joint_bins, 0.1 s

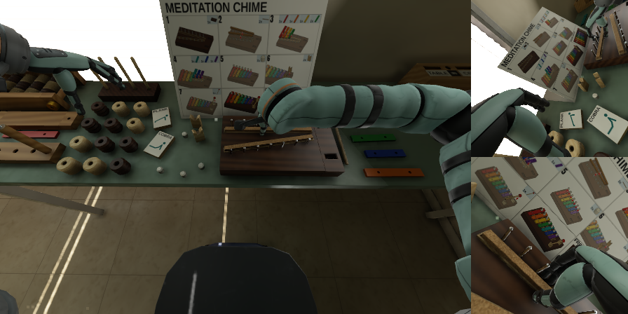R joints 91 50 -71 121 83 -110 128, 522 -72 834, 0 0 -100, 100 -5 0, 20, tips 12 22 105, 18 55 106, 3 55 105. L joints 61 102 -30 118 123 -68 23, 500 300 962, 0 -1 -100, -82 58 0, 81, tips 13 10 103, 18 -89 104, 3 -90 105. Torso joints 132. Base. Head 1 45. Camera 216 2 1217, 47 1 -88, 1 -100 0

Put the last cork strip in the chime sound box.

128 128 128 128 128 128 128 66 128 128 128 128 127 128 128 126 128 128 128 128 128 128 128 128 255 128 128 128 128 128 128 128 128 128 128 128 128 128 128 128
